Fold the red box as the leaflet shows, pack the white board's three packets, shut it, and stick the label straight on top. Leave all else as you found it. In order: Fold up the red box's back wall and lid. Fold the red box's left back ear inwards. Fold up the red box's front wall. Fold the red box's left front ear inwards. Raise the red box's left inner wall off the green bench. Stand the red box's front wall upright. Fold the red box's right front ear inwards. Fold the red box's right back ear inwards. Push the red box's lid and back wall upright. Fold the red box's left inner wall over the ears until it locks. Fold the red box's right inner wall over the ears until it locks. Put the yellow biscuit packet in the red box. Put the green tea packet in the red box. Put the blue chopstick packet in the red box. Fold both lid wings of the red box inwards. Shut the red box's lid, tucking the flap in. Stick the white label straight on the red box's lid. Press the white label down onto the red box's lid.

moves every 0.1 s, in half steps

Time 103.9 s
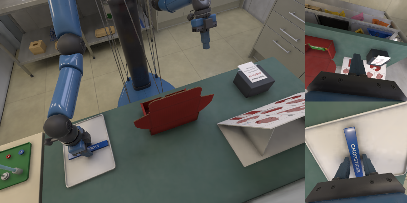C556 R419670310500600500466500594039e415597389 L553631412516586452594500533000e502616499

hold
R500500500500500500496
R500500500
R500500500500500500496
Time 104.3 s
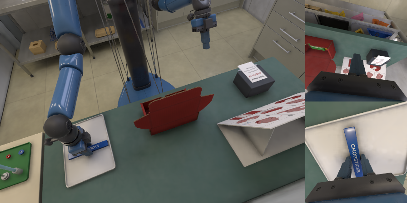C556 R419670310500600500466500594031e415597389 L553631412516586452594500533000e502616499

hold
R500498500500500500496
hold
hold
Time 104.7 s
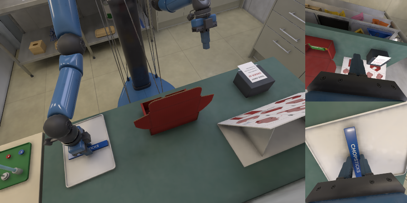C556 R419670310500600500466500594025e415597389 L553631412516586452594500533000e502616499

hold
R500500500500500500496
hold
R500498500
R500484500
R500468500
R500448502
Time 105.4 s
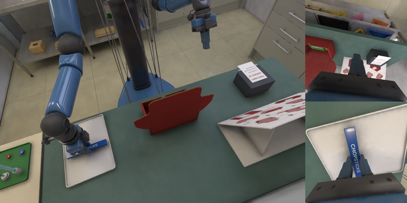C556 R419665310500600500466500594025e415597390 L553631412516586452594500533000e502616499

R500438502
R500458502
R500486500
hold
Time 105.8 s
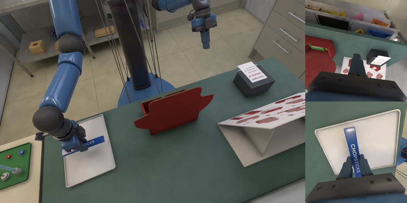C556 R419658310500600500466500594025e415598390 L553631412516586452594500533000e502616499

hold
hold
hold
R539488521500500500490 L498486463500524500510
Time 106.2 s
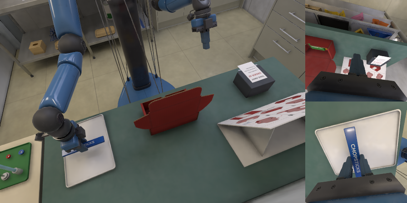C556 R420657311500600500466500594025e415598390 L552631411515586452595500531000e502616499

R580478543 L497474424500550502509
R596476552 L500470411500558502500
R597476550500502500500 L500472411500558502511
R596476552 L497470412500558502500
